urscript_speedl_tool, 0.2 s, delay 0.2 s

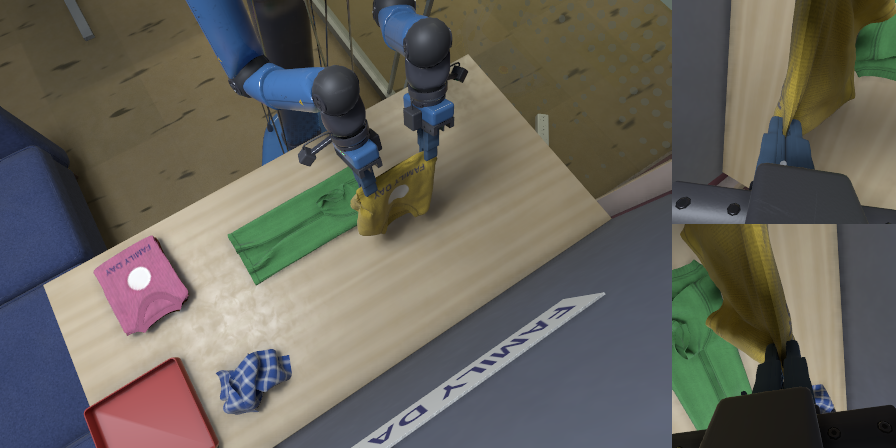R 62 701 292, 29 88 -37, 46 -46 -76, 6. L 191 701 370, 18 88 -43, -46 46 76, 5. Base. Camera 993, 0 96 29, 100 0 0

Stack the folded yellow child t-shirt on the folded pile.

speedl(in_tool([0.000, 0.000, 0.000, 0.00, 0.00, 0.00]), a=5) # right
rq_move(238) # right
speedl(in_tool([0.000, 0.000, 0.000, 0.00, 0.00, 0.00]), a=5) # left
rq_move(255) # left
set_base([-0.018, -0.238, 0.00])
